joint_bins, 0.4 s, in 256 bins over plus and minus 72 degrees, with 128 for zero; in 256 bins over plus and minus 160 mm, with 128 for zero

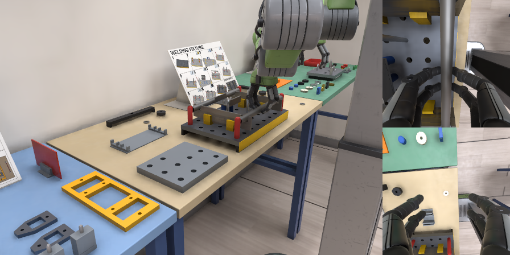R joints 66 -18 93 31 130 135 -113, 254 -585 1050, 0 0 -100, -100 6 0, 87, tips 18 -52 147, 18 52 147, -18 52 147, -18 -52 147. L joints -59 -35 82 52 43 -122 101, 263 -117 957, 0 -2 -100, -100 1 0, 15, tips 18 15 146, 18 -15 146, -18 -15 146, -18 16 145. Torso joints 834. Base. Camera -209 883 1322, 58 -72 -38, -78 -63 -1

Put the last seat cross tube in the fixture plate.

128 128 128 128 128 128 128 178 128 128 128 128 128 128 128 128 128 128 128 128 128 128 128 128 128 128 128 42 128 148 137 128 100 141 128 101 142 128 155 141 128 128 128 128
